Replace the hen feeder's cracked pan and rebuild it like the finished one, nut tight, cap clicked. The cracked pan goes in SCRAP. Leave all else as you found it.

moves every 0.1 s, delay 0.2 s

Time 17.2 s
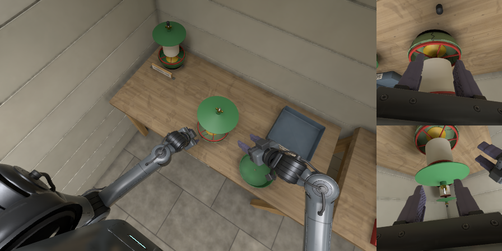C569 R558672296468571563411500454050e576641181 L507710314534587537452483586052e421652233

L510451504495514513500
L512453506495515512500
L516460510494515511500
L520468515494515511500
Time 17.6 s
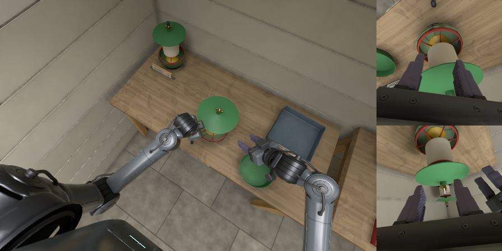C569 R558672296468571563411500454050e576641181 L511688315523594525475481595052e427653244

L526478521494515511500
L531487526494515510500
L534494530493515509500
L535498532493515509500
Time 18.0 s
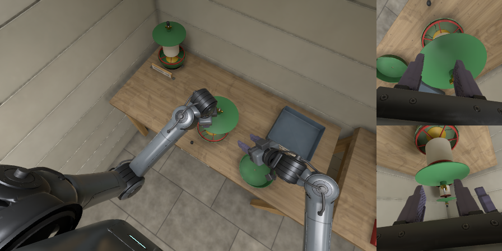C569 R558672296468571563411500454050e576641181 L521675323512599513500487599052e448650256

L530499528494512507500
L523500521495509504500
L513501511497505502500
L505500504
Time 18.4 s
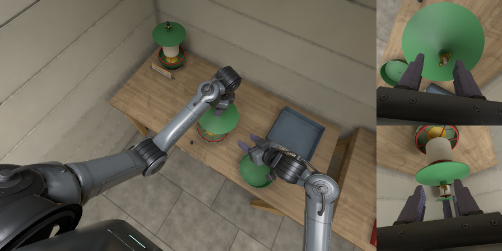C569 R558672296468571563411500454050e576641181 L535674335501600501521499598052e467638273

hold
hold
L499510500501498500500
L499519500501496500500
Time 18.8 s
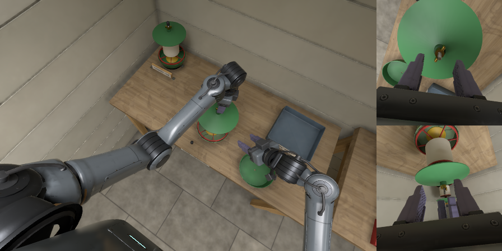C569 R558672296468571563411500454050e576641181 L537674337500600499524501597052e472633277

L499522500500497500500
L500518500500498500500
L500515500
L500513500
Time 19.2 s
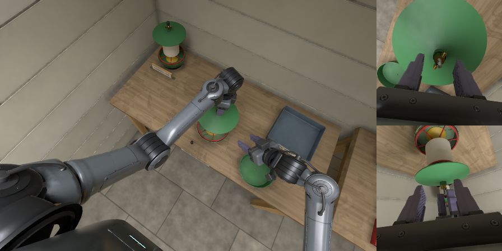C569 R558672296468571563411500454050e576641181 L537682337500600500521500598052e470634277

L500507500
hold
L500500500
hold
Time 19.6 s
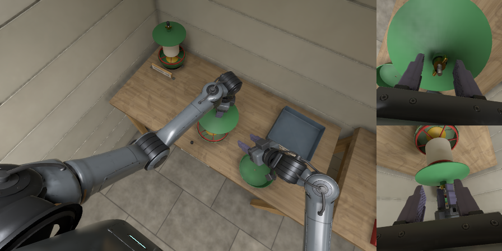C569 R558672296468571563411500454050e576641181 L537686337500600500520500598052e470634277

L500500500500500500460
L500500501500500500460
L500500501500500500460
hold
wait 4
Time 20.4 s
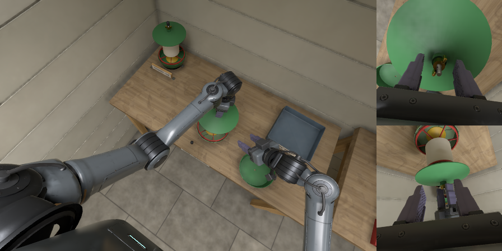C569 R558672296468571563411500454050e576641181 L537686337500600500520500598052e470634277

L500500500500500500460
L500500500500500500467
hold
hold
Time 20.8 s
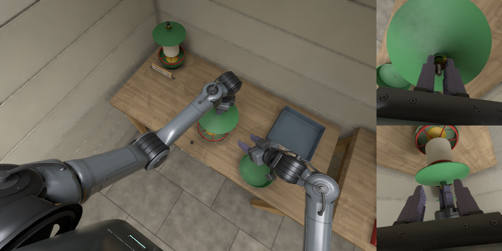C569 R558672296468571563411500454050e576641181 L537686337500600500520500598018e470634277

L500500500500496500500
L500500500500477500500
L500500500500455500500
L500500500500445500500
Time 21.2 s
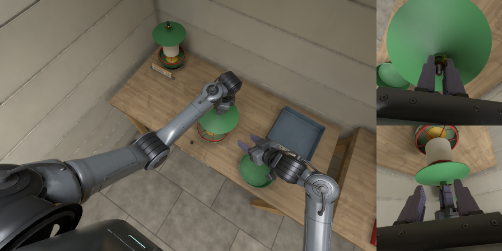C569 R558672296468571563411500454050e576641181 L537686337500600500514500599018e470634277

L500500500500444500500
L500500500500445500500
L500500500500445500500
L500500500500445500500
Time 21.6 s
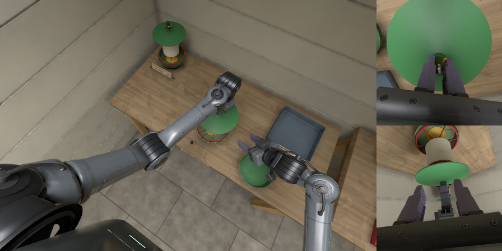C569 R558672296468571563411500454050e576641181 L537686337500600500438500578018e470634276

L500500500500445500500
L500500500500445500500
L500500500500446500500
L500500500500446500500e514489503
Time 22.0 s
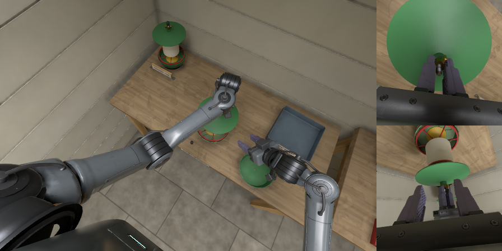C569 R558672296468571563411500454050e576641181 L537686337500600500400500506018e472633277

L500500500500445500500
L500500500500445500500
L500500500500449500500
L500500500500468501500
